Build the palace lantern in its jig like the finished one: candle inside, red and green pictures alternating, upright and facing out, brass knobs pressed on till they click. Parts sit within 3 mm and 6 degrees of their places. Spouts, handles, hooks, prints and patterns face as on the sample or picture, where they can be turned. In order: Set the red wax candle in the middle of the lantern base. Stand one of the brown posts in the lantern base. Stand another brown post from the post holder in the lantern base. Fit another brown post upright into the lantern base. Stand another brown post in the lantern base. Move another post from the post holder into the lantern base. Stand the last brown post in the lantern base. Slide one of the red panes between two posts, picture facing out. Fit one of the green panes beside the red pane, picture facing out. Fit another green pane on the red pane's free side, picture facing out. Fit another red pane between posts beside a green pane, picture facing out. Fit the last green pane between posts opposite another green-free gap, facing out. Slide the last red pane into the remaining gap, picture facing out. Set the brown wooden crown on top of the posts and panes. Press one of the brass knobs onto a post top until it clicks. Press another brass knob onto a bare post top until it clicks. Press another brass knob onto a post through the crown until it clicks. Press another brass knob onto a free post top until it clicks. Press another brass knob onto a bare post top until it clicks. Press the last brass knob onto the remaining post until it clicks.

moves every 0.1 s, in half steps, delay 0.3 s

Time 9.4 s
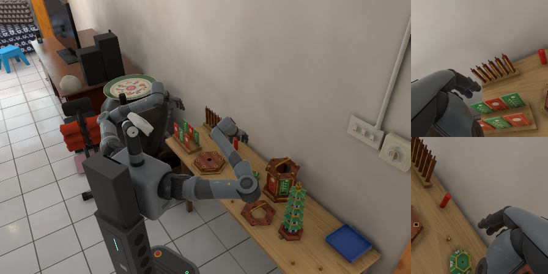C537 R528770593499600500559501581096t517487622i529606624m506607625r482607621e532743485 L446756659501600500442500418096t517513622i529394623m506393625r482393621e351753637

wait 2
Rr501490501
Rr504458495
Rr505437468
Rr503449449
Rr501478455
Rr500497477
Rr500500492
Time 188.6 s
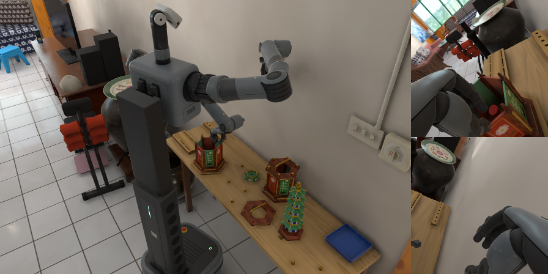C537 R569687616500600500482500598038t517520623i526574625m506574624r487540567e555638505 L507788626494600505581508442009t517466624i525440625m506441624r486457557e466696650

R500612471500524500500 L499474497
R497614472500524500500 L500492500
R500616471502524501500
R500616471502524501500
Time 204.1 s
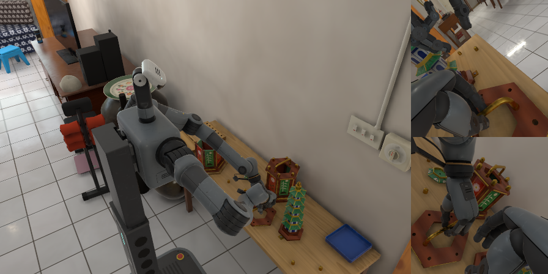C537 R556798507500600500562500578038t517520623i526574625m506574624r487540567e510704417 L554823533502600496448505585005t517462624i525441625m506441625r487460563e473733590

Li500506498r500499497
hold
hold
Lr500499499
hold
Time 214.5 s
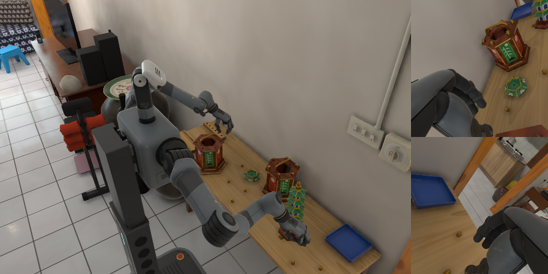C537 R581796461504600498588495452038t517520623i526574625m506574624r487540567e501711413 L517772629500600501401500512027t517475624i525432624m506432625r487460566e408694645

L560570488502434496500
L547584488501446498500
L535590491503460499500
L522590495503470499500
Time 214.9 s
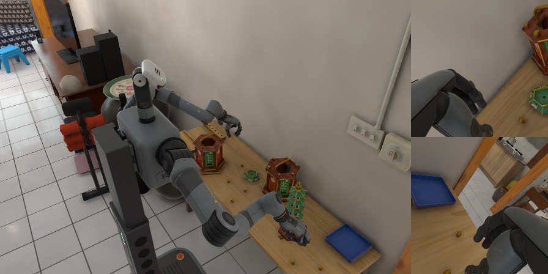C537 R581796461504600498588495452038t517520623i526574625m506574624r487540567e501711413 L530778627502600502408503461027t517475624i525432624m506432625r487460566e421712643

L514590498501478498500e532550462
L510588498501486498500e526542466
L507584499503490499500e522540466
L505582498e517538466
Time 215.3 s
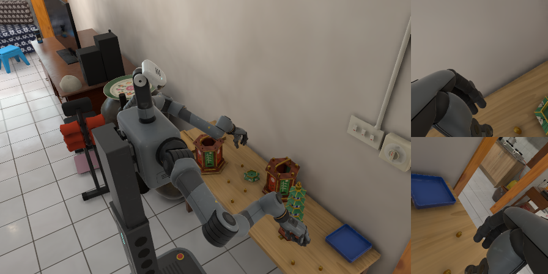C537 R582796461504600498588495452038t517520623i526574625m506574624r487540567e501711413 L539796625502600503425503434027t517475624i525432624m506432625r487460566e434728634

L503572499500496500500
L498554499
L498532499
L498514499
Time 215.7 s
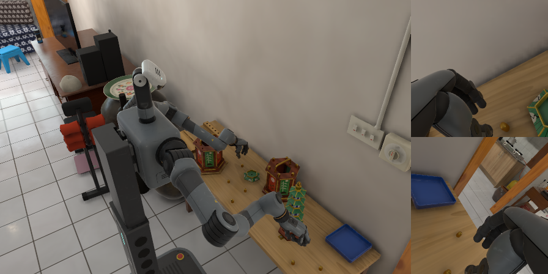C537 R582796461504600498588495452038t517520623i526574625m506574624r487540567e501711413 L541814625503600504431504428027t517475624i525432624m506432625r487460566e439736627

L500504500
hold
hold
L504508502
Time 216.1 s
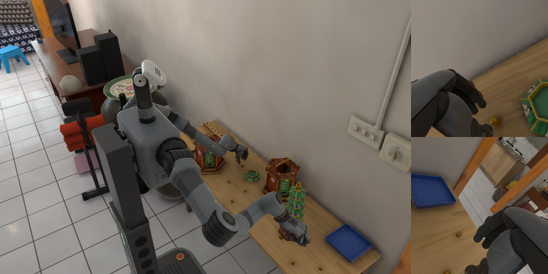C537 R582796461504600498588495452038t517520623i526574625m506574624r487540567e501711413 L541822625503600503431504427027t517475624i525432624m506432625r487460566e440740623

L507520503
L507532503
L505538502
L504534502
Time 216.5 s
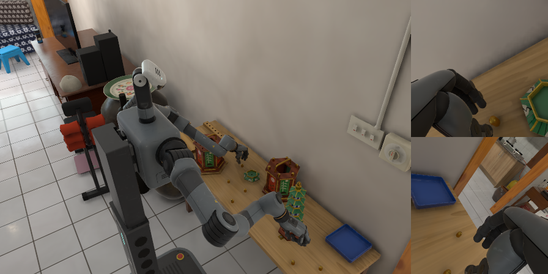C537 R582796461504600498588495452038t517520623i526574625m506574624r487540567e501711413 L541823625503600503431504427027t517475624i525432624m506432625r487460566e441740622

L502522501
L500510500
hold
hold
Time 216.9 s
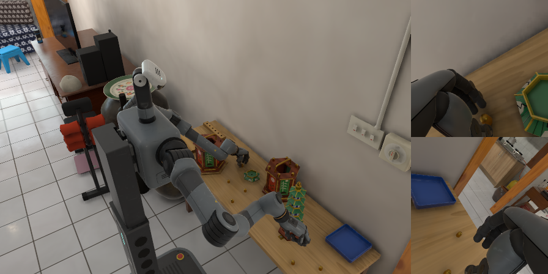C537 R582796461504600498588495452038t517520623i526574625m506574624r487540567e501711413 L543830625502600503431504427027t517475624i525432624m506432625r487460566e443743618

Lt500497500i500502500m500503500
Lt500494500i500504500m500505500
Li500504500m500506500
Lt500495500i500504500m500506500
Lt500495500i500504500m500506500
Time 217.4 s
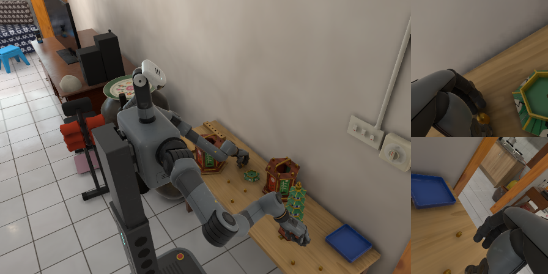C537 R581796461504600498588495452038t517520623i526574625m506574624r487540567e501711413 L543832625503600503431504427027t517475624i525432624m506432625r487460566e444744617

Lt500495500i500504500m500506500
Lt500495500i500504500m500506500
Lt500500499i500505500m500501499
Lt500495498i500502499m500503498
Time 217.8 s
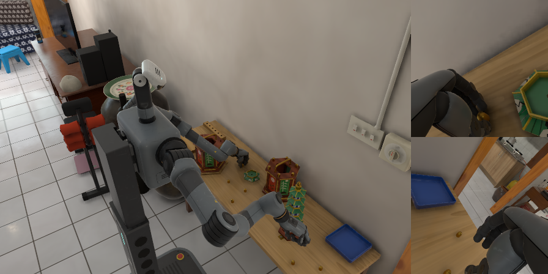C537 R582796461504600498588495452038t517520623i526574625m506574624r487540567e501711413 L543832625503600503431504427013t517468624i525437624m506440625r487460566e444744617

Lt501487496i500504498m500506497r500500498
Lt502480493i500506497m500508496r500500497
Lt501485495i500506498m500507497
Lt501487496r500500497
